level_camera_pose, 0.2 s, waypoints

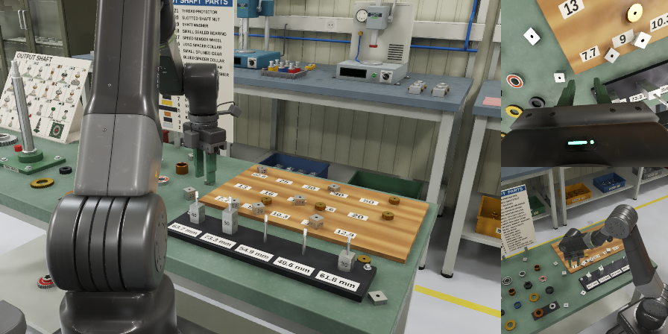R -100 395 949, 1 100 0, 66 -1 -75, 36. Base. Camera 468, 1 37 93, 100 -2 0
R475599487501600500566499425036 B500500500

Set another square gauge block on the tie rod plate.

R465601495500600499563500422036 B500500499
